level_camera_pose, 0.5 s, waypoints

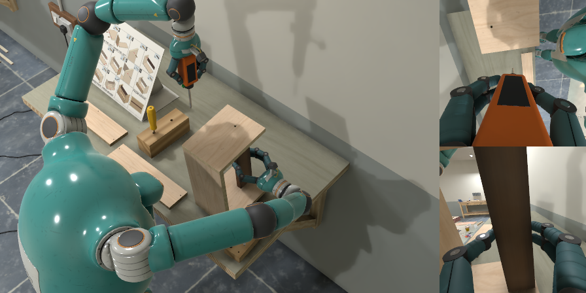R 35 1440 1189, -70 -2 71, 71 -1 70, 53, tips 0 -35 145, 12 35 146, -12 37 146. L -121 1107 1224, 1 100 2, -80 1 -59, 35, tips 0 26 145, 12 -26 146, -12 -26 146. Base. Camera 1605, -2 76 65, 100 3 0
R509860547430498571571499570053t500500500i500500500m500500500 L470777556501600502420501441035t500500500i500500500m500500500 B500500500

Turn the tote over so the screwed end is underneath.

R510863548430498571571504570038t500537486i500467489m500466490 L469776556501600502420501441020t500463482i500528490m500530488
